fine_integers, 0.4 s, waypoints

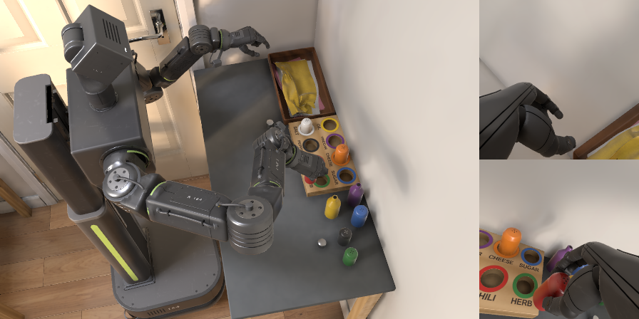R 540 -156 127, 13 11 -99, 90 -43 7, 28, tips 12 17 104, 20 57 105, 5 59 105, -8 36 47, -18 35 43. L 508 267 196, 61 -2 -79, -79 3 -62, 17, tips 12 -19 105, 13 -61 106, 5 -36 62, -8 -34 55, -18 -33 50. Base. Camera 257 -789 1311, 7 52 -85, 97 -23 -6
54036,-15646,12705,-26285,-16587,-2618,2775,1221,1743,10441,2019,5651,10479,541,5905,10525,-840,3586,4685,-1828,3533,4277,50750,26684,19647,-18069,18783,-6436,1729,1234,-1857,10494,1258,-6061,10558,547,-3631,6241,-838,-3400,5531,-1808,-3279,4953,0,0,0

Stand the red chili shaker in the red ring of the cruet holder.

57304,-9577,10175,-25222,-17852,-2642,1283,1321,3255,10112,1919,4982,10294,513,5017,10227,-856,3581,4674,-1784,3498,4273,50754,26693,19657,-18068,18787,-6463,1740,1247,-1904,10496,1229,-6156,10613,543,-3631,6180,-843,-3405,5471,-1765,-3289,4891,15,-12,0
